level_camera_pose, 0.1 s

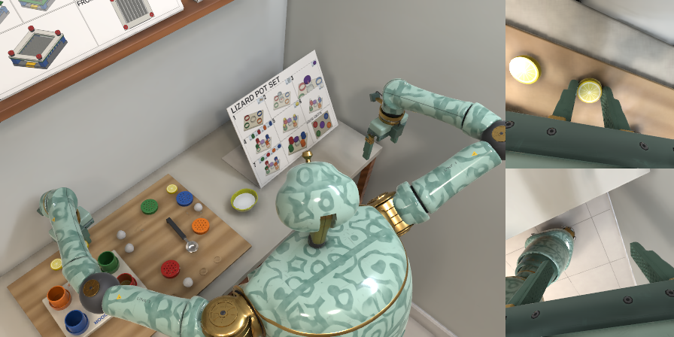R 392 1014 938, 0 100 -1, 81 1 58, 110. L -508 1176 691, 0 100 0, 60 0 80, 33. Base. Camera 1199, 0 77 64, 100 0 0
R598753484500600499581501558110 L373794423500600500560500580033 B500500500

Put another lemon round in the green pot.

L373792423500600500559500580031
